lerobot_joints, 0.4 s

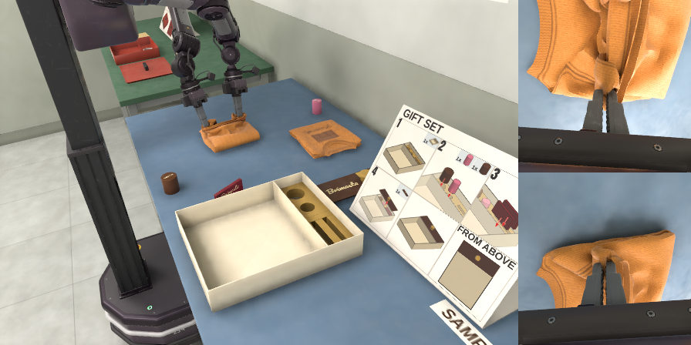R joints 73 -11 -123 55 -75 1 -25, 428 -18 61, -8 -31 -95, 11 -95 30, 3. L joints 67 20 -121 107 -35 -35 -12, 293 -28 62, 13 -30 -94, 11 -94 32, 4. Torso joints 901. Base. Camera 9 -1388 706, 27 80 -54, 92 -38 -9
{"right_j1.pos": 73.2, "right_j2.pos": -11.5, "right_j3.pos": -122.8, "right_j4.pos": 54.6, "right_j5.pos": -75.3, "right_j6.pos": 1.1, "right_j7.pos": -24.6, "right_grip.pos": 3, "left_j1.pos": 67.0, "left_j2.pos": 20.4, "left_j3.pos": -121.0, "left_j4.pos": 107.1, "left_j5.pos": -34.7, "left_j6.pos": -35.1, "left_j7.pos": -11.9, "left_grip.pos": 4, "t1.pos": 901.0, "forward.pos": 0.0, "left.pos": 0.0, "turn_left.pos": 0.0}

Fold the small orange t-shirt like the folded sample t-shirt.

{"right_j1.pos": 73.2, "right_j2.pos": -11.5, "right_j3.pos": -122.8, "right_j4.pos": 54.5, "right_j5.pos": -75.4, "right_j6.pos": 1.1, "right_j7.pos": -24.6, "right_grip.pos": 23, "left_j1.pos": 67.0, "left_j2.pos": 20.6, "left_j3.pos": -121.1, "left_j4.pos": 107.3, "left_j5.pos": -34.6, "left_j6.pos": -35.1, "left_j7.pos": -12.0, "left_grip.pos": 23, "t1.pos": 901.0, "forward.pos": 0.0, "left.pos": 0.0, "turn_left.pos": 0.0}
